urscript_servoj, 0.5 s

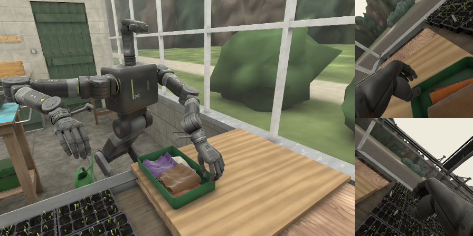R joints 78 119 -82 126 32 -21 66, 384 -533 1058, 56 -12 -82, 80 -19 57, 30, tips 15 24 124, 21 69 126, 4 69 126, -12 70 122, -27 72 109. L joints 76 -16 -84 41 39 -53 51, 616 -180 855, 10 -4 -99, -95 31 -11, 26, tips 15 -26 124, 21 -67 125, 4 -68 125, -13 -68 121, -28 -70 109. Torso joints 284. Base. Camera 963 -796 1379, -58 73 -36, 79 61 -4
servoj([1.3577, 2.0748, -1.4310, 2.1949, 0.5498, -0.3741, 1.1590]) # right
rq_move(176) # right
set_thumb([0.015, 0.024, 0.124]) # right
set_index([0.021, 0.069, 0.126]) # right
set_middle([0.004, 0.069, 0.126]) # right
set_ring([-0.012, 0.070, 0.122]) # right
set_little([-0.027, 0.072, 0.109]) # right
servoj([1.3219, -0.2710, -1.4710, 0.7147, 0.6867, -0.9181, 0.8948]) # left
rq_move(186) # left
set_thumb([0.015, -0.026, 0.124]) # left
set_index([0.021, -0.067, 0.125]) # left
set_middle([0.004, -0.068, 0.125]) # left
set_ring([-0.013, -0.068, 0.121]) # left
set_little([-0.028, -0.070, 0.109]) # left
set_torso([0.284])
set_base([0.000, 0.000, 0.0000])

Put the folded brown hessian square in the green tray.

servoj([1.3137, -0.2799, -1.4744, 0.6987, 0.6812, -0.9114, 0.8935]) # left
set_base([0.000, 0.000, -0.0006])
